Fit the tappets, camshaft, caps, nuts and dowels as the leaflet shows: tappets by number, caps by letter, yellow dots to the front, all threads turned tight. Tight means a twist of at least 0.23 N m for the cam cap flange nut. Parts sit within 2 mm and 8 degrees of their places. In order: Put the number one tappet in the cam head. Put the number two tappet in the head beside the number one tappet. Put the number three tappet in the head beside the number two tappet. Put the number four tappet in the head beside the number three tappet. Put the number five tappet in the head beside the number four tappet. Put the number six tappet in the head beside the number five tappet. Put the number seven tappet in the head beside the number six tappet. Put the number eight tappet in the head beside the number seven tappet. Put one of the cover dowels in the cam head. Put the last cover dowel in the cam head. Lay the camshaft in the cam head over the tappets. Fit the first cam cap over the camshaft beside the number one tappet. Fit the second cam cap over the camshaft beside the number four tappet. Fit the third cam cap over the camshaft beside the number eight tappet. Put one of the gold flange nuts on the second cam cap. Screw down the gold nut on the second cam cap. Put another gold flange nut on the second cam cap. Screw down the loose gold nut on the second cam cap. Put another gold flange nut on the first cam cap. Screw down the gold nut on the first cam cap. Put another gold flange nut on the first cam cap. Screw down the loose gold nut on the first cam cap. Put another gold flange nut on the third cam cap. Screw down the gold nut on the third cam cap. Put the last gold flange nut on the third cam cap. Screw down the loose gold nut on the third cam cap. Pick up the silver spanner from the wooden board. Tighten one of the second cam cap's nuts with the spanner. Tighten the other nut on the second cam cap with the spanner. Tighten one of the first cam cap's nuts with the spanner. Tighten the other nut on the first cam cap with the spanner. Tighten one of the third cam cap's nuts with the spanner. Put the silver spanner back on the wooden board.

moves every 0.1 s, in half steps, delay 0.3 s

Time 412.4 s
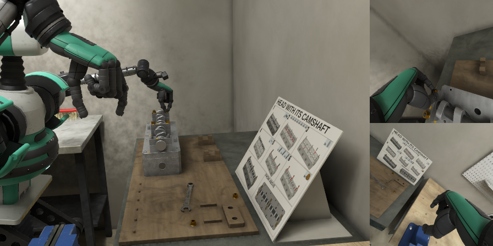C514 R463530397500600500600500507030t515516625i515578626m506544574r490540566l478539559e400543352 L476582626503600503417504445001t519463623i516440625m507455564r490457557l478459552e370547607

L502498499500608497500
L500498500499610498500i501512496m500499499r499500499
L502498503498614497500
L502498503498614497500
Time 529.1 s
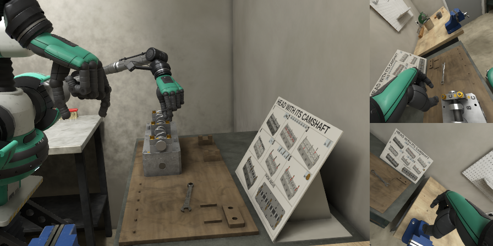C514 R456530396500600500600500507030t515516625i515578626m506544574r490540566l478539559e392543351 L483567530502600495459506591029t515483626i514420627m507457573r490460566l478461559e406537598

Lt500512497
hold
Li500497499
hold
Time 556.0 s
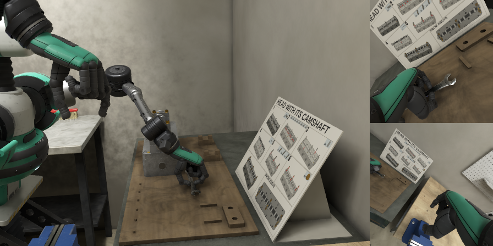C514 R456530397500600500600500507030t515516625i515578626m506544574r490540566l478539559e392543351 L501616498500600500401500484002t518466606i518442607m506456565r490459558l478459552e438540567

L519492437500504500500
L522494427500506500500e524502436
L521494423500506500500e521502433
L521494423500506500500e519504430
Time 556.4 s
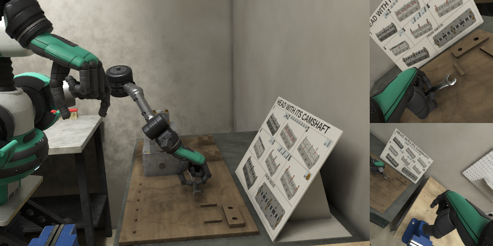C514 R456530397500600500600500507030t515516625i515578626m506544574r490540566l478539559e392543351 L504614488500600500401500486002t518466606i518442607m506456565r490459558l478459552e441541559

L521496423500506500500e516510429
L522496424499506498500e513512429
L520498428499506498500e510516431
L518500438e505514441
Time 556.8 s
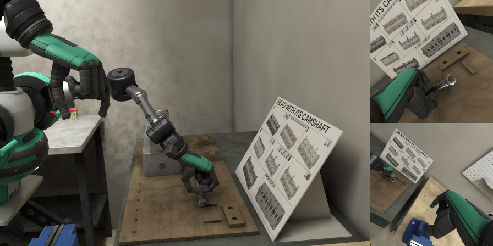C514 R456530396500600500600500507030t515516625i515578626m506544574r490540566l478539559e392543351 L508613474499600500401499490002t518466606i518442607m506456565r490459558l478459552e445542545

L514504453e502512453
L508508471499502498500
L505512486
L502512496
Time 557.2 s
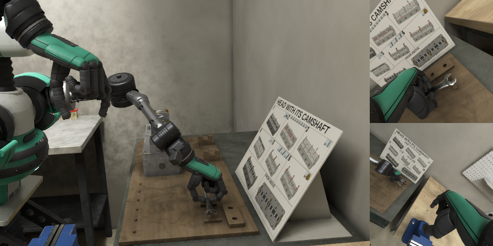C514 R456530396500600500600500507030t515516625i515578626m506544574r490540566l478539559e392543351 L512614461499600500400499493002t518466606i518442607m506456565r490459558l478459552e446544532

L500514500
L500514500
L500512500
L500508500
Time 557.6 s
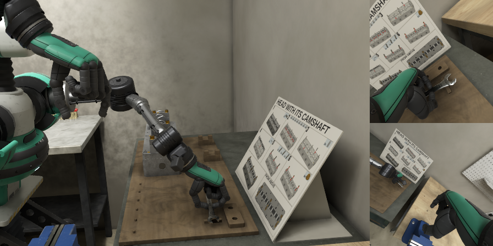C514 R456530397500600500600500507030t515516625i515578626m506544574r490540566l478539559e392543351 L513616459500600500400500493002t518466606i518442607m506456565r490459558l478459552e447546530

L498504501
L498502501
hold
L500502500
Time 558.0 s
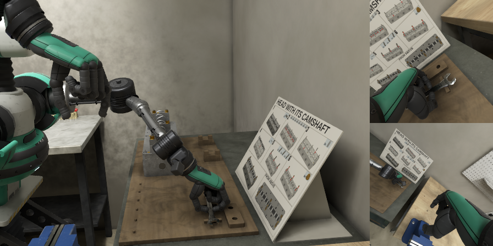C514 R456530396500600500600500507030t515516625i515578626m506544574r490540566l478539559e392543351 L512618459500600499400500493002t518466606i518442607m506456565r490459558l478459552e447548530

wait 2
Lt500498500i500502500
Lt500500501i500501500
Lt500501500i500499500
Lt500502500i500498500
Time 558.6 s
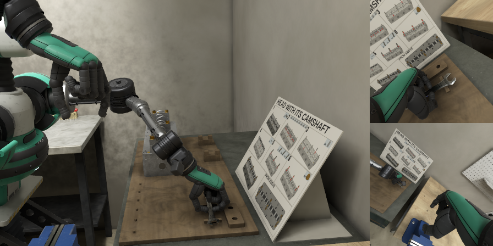C514 R456530396500600500600500507030t515516625i515578626m506544574r490540566l478539559e392543351 L513618459500600499400500493002t518466606i518442607m506456565r490459558l478459552e447548530

Lt500503501i500497500
Lt500504501i499497500
Lt499508500i498490500m500501503r500500502l500501502
Lt499507500i498487500m500500506r500500504l501502503
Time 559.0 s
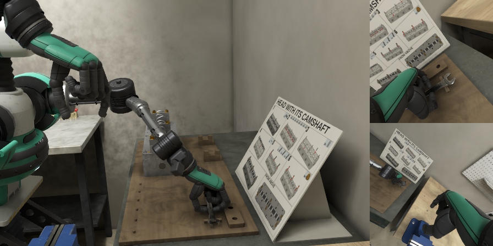C514 R456530396500600500600500507030t515516625i515578626m506544574r490540566l478539559e392543351 L512619459500600499400500493005t517468606i518441607m506456565r490459558l478459552e447548530

Li498486501m500500506r500501503l501501505
Li498489501m500500505r500500502
Li499496501m500500503r500500502l500500504
Lm500500502r500500502l500500502
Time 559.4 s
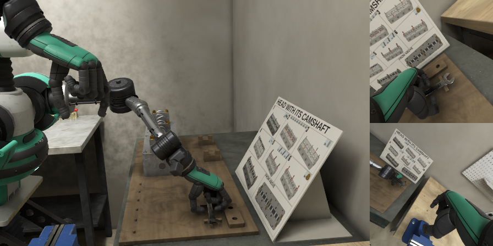C514 R455530396500600500600500507030t515516625i515578626m506544574r490540566l478539559e392543351 L512618459500600500400500493018t517476607i517429606m506456570r490459561l479461556e447548530

Li499499502r500500502
L501500502i499500502m500500501r500500502
L501494502i500500502r500500502
L501484502
L500470500502500499500i500501501l500500501
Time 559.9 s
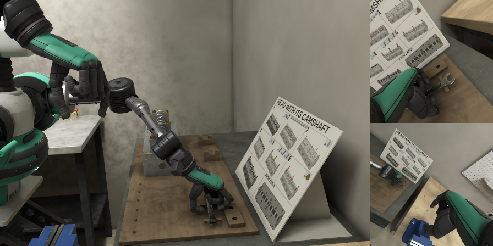C514 R456530396500600500600500507030t515516625i515578626m506544574r490540566l478539559e392543351 L512618459501600499400501493019t516476607i517428607m506456574r490459564l478461559e447547530

L497456500502500496500i500502500
L497452500501500494500i500502499e498470504
L500454500499500493500
L498466501499500493500i500501499
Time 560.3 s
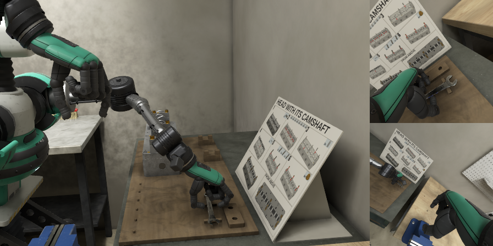C514 R456530396500600500600500507030t515516625i515578626m506544574r490540566l478539559e392543351 L512613459501600500400501493019t516476607i517428609m506456574r490459565l478461560e446545531

L498476501501500494500
L500486500
hold
hold
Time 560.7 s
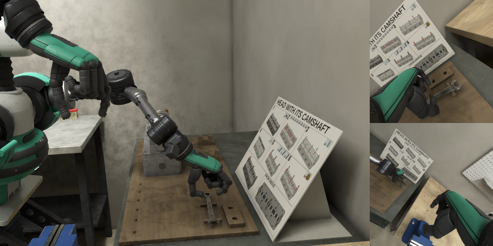C514 R456530396500600500600500507030t515516625i515578626m506544574r490540566l478539559e392543351 L512606459506600500400506493018t516476607i517430608m506456574r490459566l478461560e446540532

hold
Lt501501501i500499502m500500501
Lt501506509i500492511m499499512
Lt502518516i502479517m498486534
Lt499528515i503470513m499456547
Lt500528507i505476504m501443535
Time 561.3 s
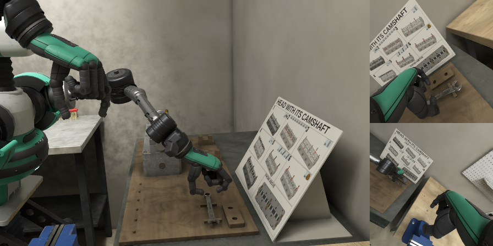C514 R456530396500600500600500507030t515516625i515578626m506544574r490540566l478539559e392543351 L513605459506600500400506493021t517478610i517427612m506457578r490459566l478461560e446540532

Lt498516500i506489499m502456514
Lt498508498i504497499m502477501
hold
hold
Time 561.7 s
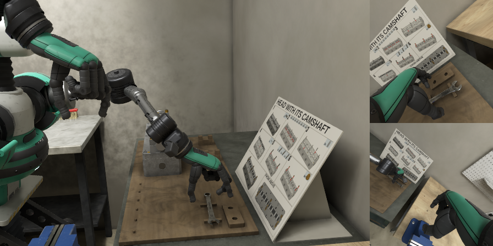C514 R456530396500600500600500507030t515516625i515578626m506544574r490540566l478539559e392543351 L513605459506600500400506493095t517509624i522397625m506402626r490459566l478461560e446540532

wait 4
Lt500490502i500503500m500504500
L497500500t500485502i500508500m500509500
Lt500484501i500509500m500512500
Lt500488500i500507499m500512500
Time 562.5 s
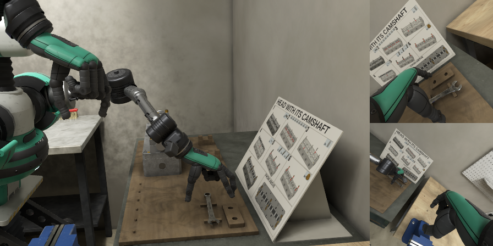C514 R456530396500600500600500507030t515516625i515578626m506544574r490540566l478539559e392543351 L513605459506600500400506493096t515510623i523399626m507395625r490459566l478461560e446540532

Lt500490500i500508499m500512500
Lt500488500i500510500m500512500
Lt500486500i501511500m500512500
Li501511500m500512500
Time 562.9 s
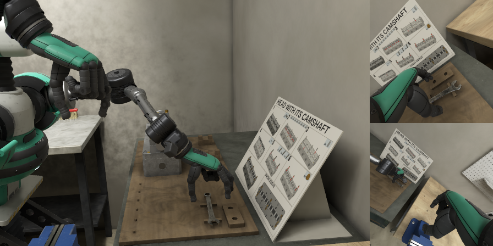C514 R456530396500600500600500507030t515516625i515578626m506544574r490540566l478539559e392543351 L512605459506600500400506493070t515493625i523409626m507409625r490459566l478461560e446540532

Lt500491500i500511500m500512500
Lt500491500i500512500m500512500
Lt500500499i500502500m500501500
Lt500501500i500502500m500502500
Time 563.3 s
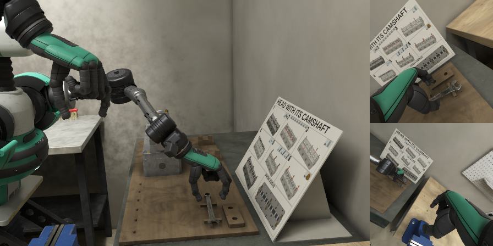C514 R456530396500600500600500507030t515516625i515578626m506544574r490540566l478539559e392543351 L512605459506600500400506493040t515479625i524423626m507424626r490459566l478461560e446540532

Lt500497500i500505500m500504500
Lt500496499i500504499m500504499l501500499
Lt500499500i500503500m500502500l501500500
Lt500499500i500502500m500501500
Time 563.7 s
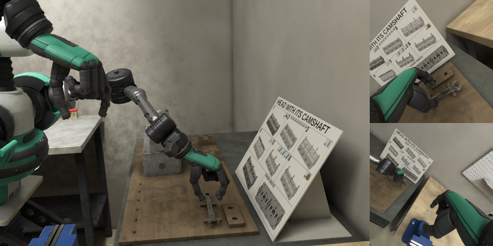C514 R456530396500600500600500507030t515516625i515578626m506544574r490540566l478539559e392543351 L512605459506600500400506493031t515476624i524430626m507431626r490459566l478461560e446540532

Lt500495499i499504499m500503499r500500499l500500499
Lt500501500i500501500m500501500r500501501l500501500
L500506500t500497500i500502500m500502500r500501500l500500499
L500518500500502500500t500501500i500499500m499500500r500500501l500500501
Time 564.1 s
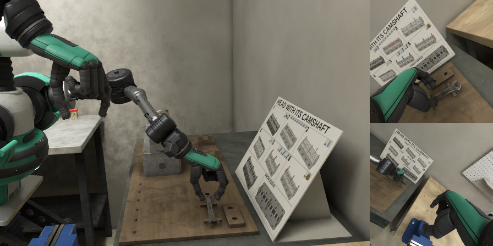C514 R456530396500600500600500507030t515516625i515578626m506544574r490540566l478539559e392543351 L512605459506600500400506493021t515471624i524435625m507435625r490459565l479461559e446540532

L500532500m500499500
L500538500t500501500i500499500m500499500
L500536500499502498500
L500528500
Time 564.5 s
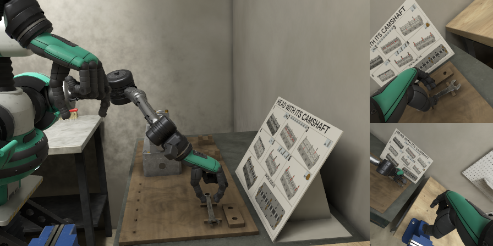C514 R456530396500600500600500507030t515516625i515578626m506544574r490540566l478539559e392543351 L512610459506600500400506494020t515471624i523436625m506436625r490460566l478461560e446542532

L500520500
L500512500
L500506500
L500504500
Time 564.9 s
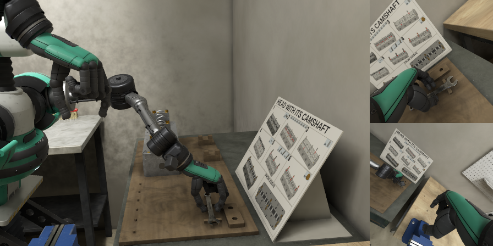C514 R456530396500600500600500507030t515516625i515578626m506544574r490540566l478539559e392543351 L512615459507600500400507495021t515471624i524435625m506435625r490460566l478461560e446545532

hold
L500506500t499500501
hold
hold
hold
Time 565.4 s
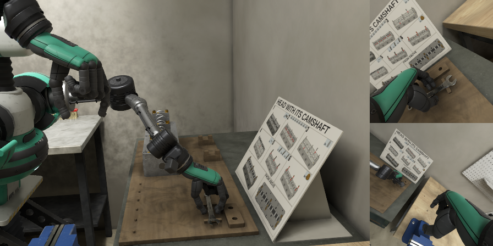C514 R455530396500600500600500507030t515516625i515578626m506544574r490540566l478539559e392543351 L512615459507600500400507495020t515470624i524435625m506435625r490460566l478461560e446546532

L500504503493500501500t500498500i500501500m500502500e500496510
L500502503487500500500t500495500i500504500m500505500
L501502504489500499500i500504500
Lt501494500i500504500m500505500
Li500504500m500504500
Lt501493498i500502499m500502499l501500499
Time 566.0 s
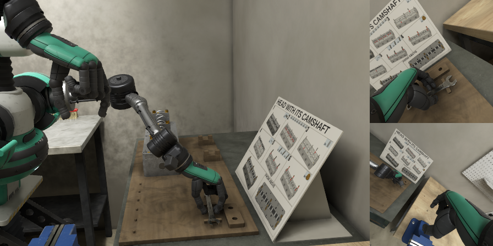C514 R456530397500600500600500507030t515516625i515578626m506544574r490540566l478539559e392543351 L512615459507600493400506495015t514469625i524439625m506439625r490460566l478461560e446545535

Lt502483494i499505498m499506497r500500497l501500498
Lt503475490i498509497m499510495l501500497
Lt503475490i498511496m499511495r500500497
L500498500t502475489i498513495m500512494r500500497l501500497
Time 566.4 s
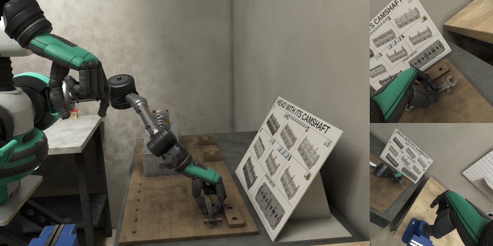C514 R456530396500600500600500507030t515516625i515578626m506544574r490540566l478539559e392543351 L512615459507600493400507495010t515466625i524441625m506441625r490460566l479461559e446545535

L500496500r500500497
L500490500r500500497l500500498
L500486500t502476490i498512495r500500497l500500498
L500482500
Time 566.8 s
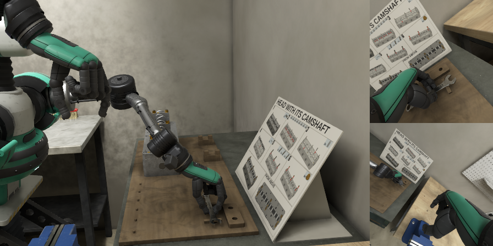C514 R456530396500600500600500507030t515516625i515578626m506544574r490540566l478539559e392543351 L512615459507600493400507495008t515464624i524441625m507441625r490460561l479461555e446545535

L500480500t502477491i498511496r500499497l500499498
L498476501
L498474504
L497468510t502478491i498510496m498511494r500499499l500499499
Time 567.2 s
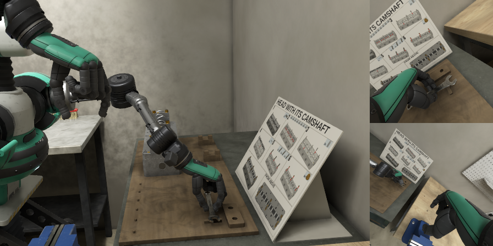C514 R456530396500600500600500507030t515516625i515578626m506544574r490540566l478539559e392542351 L512612459507599493400507495008t515464624i524441625m507441625r490460558l479460553e446544535

L494462515m498511495
L492460522t502479492r500499499l500499499e496472524
L491466525t503477491r499499499
L493476521i498511496m500511494r499499499
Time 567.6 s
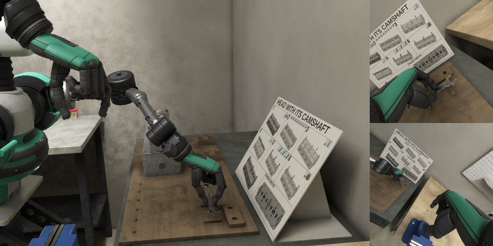C514 R456530396500600500600500507030t515516625i515578626m506544574r490540566l478539559e392542351 L512606461507599493400507495008t515465624i524441625m506442625r490459557l478459552e446541538

L495484514
L498492507
L500496503
hold
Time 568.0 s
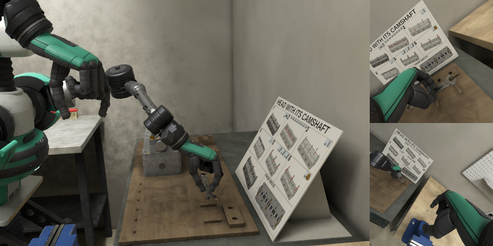C514 R456530397500600500600500507030t515516625i515578626m506544574r490540566l478539559e392543351 L511601465507599493400507495008t515465624i524441625m506442625r490458556l478458551e445537543

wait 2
L494490515
L489480534
L483472556
L477468571501500502500r500499500e479476564
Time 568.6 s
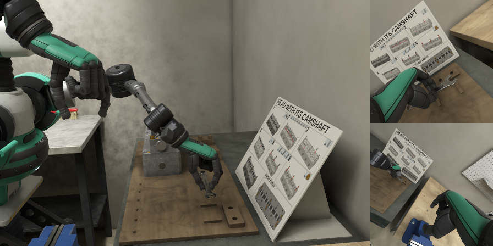C514 R456530396500600500600500507030t515516625i515578626m506544574r490540566l478539559e392543351 L510600466507600493400507495008t515465624i524441625m507442624r490458556l478458551e445537544

L473466582t502476491e471472573
L472466588503500500500
L470466592
L470466592
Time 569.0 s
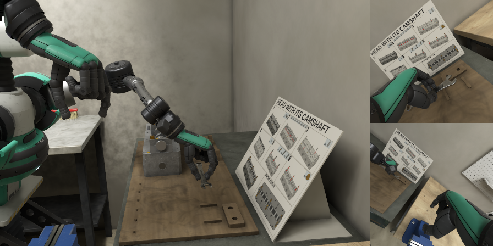C514 R456530397500600500600500507030t515516625i515578626m506544574r490540566l478539559e392543351 L507595477507600494400507494008t515465624i524441625m507442624r490457556l478458551e441532557

L470466592501498502500t501477491m499511495e446488577
L472466590e442488573
L470466592504500502500t501478491i498510496m499510495e440492567
L470468592e436502567
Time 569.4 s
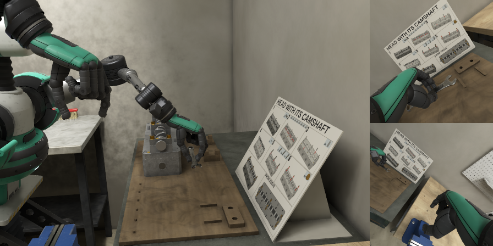C514 R456530396500600500600500507030t515516625i515578626m506544574r490540566l478539559e392542351 L501588495508600494400507494008t515465624i524441625m507442624r490457556l478458551e431530574

L471464593t502479492e431504564
L471464593e429506558
L470472592501498502500e428512554
L470472592503498500500t502478491m499511495
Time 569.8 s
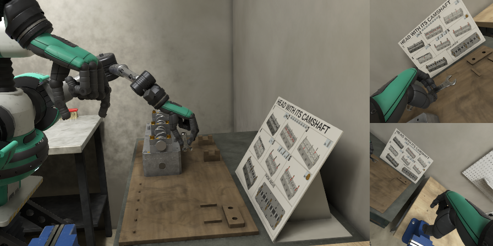C514 R456530396500600500600500507030t515516625i515578626m506544574r490540566l478539559e392542351 L495580516508600496400507494008t514465624i523441625m506441625r490457556l478458551e418530588

L470482592
L470484595
L471488596502500503500
L469488597t503477490i499511496
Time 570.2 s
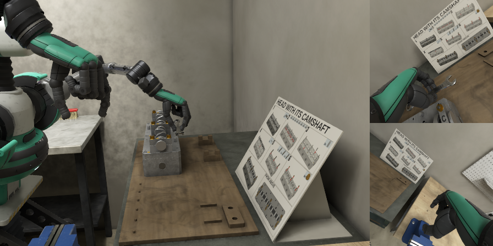C514 R456530396500600500600500507030t515516625i515578626m506544574r490540566l478539559e392543351 L490576533508600497401508493008t514465624i523441625m506441625r490457556l478458551e403534599

L468490596503500500500
L468490596m500512494
L470490595503500500500t503476490
L471490593t503475490
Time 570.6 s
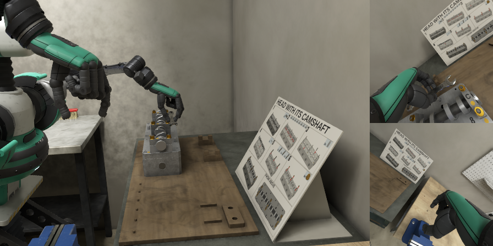C514 R456530397500600500600500507030t515516625i515578626m506544574r490540566l478539559e392543351 L484573553507600498400507493008t514464624i524441625m505441625r490457556l478458551e388541605

L472492585i497512496m500513494
L476492574
L482494552503498500500
L490496533
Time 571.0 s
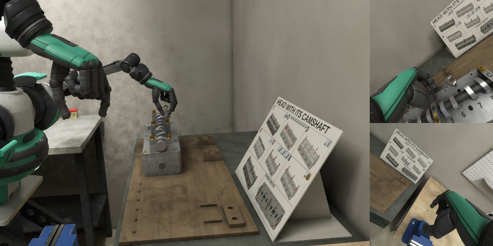C514 R456530397500600500600500507030t515516625i515578626m506544574r490540566l478539559e392543351 L478571572507600499400507494008t514464624i524441625m506441625r490457556l478458551e375548607

L495498516t502477491i499511496m499511495
hold
Lt502478492i499510496
Lt502479492
